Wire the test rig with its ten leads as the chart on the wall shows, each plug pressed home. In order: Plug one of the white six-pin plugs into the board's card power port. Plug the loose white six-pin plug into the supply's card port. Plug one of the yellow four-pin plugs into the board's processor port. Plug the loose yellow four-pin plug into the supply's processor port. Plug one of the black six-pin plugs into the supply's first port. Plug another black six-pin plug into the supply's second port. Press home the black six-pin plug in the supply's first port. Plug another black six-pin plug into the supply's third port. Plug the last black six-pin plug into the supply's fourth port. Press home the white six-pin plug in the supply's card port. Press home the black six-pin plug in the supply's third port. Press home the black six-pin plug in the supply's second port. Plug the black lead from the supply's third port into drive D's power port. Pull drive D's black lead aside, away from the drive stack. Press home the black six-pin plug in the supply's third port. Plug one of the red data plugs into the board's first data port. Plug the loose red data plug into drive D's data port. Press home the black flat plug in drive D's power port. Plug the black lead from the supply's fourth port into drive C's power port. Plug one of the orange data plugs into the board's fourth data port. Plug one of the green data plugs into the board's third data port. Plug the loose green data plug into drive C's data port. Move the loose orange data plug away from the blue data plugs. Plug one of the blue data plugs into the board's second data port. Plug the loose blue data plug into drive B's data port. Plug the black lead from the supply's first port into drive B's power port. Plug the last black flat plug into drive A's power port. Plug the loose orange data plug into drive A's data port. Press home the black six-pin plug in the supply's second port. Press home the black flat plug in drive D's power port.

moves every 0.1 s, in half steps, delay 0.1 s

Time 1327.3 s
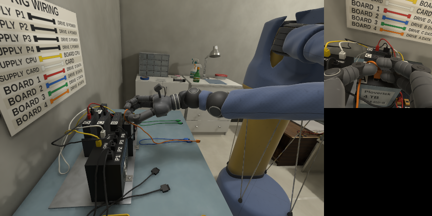C524 R467561379404526496492486599001t500487657i515506658m485516659e629507307

hold
R501496501
R503496500
hold
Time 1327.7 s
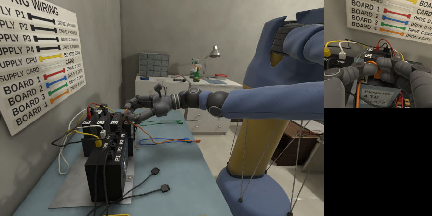C524 R467561379404526496492486599001t500487657i515506658m485516659e629507307

hold
hold
R500498503501498499500t500508496i500495498m500491497
R500500503503498500500
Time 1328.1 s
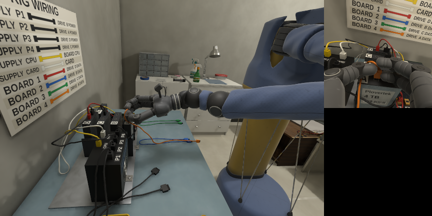C524 R467561379404526495492486599001t500487657i515506658m485516659e630507307

R501502504t500509495
R503502503i500495497m500490496
R501502501
R501502501
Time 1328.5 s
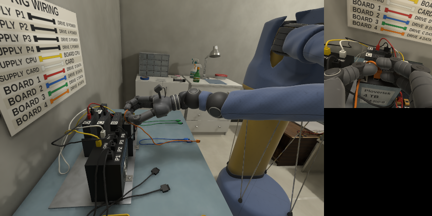C524 R467562379404526495491485598001t500487658i515505658m485515660e630508307

R503504503
R501504501
hold
hold
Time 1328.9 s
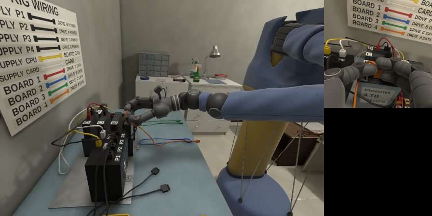C524 R467562379404526495491485598001t500487658i515505658m485515660e630509307

hold
hold
hold
hold
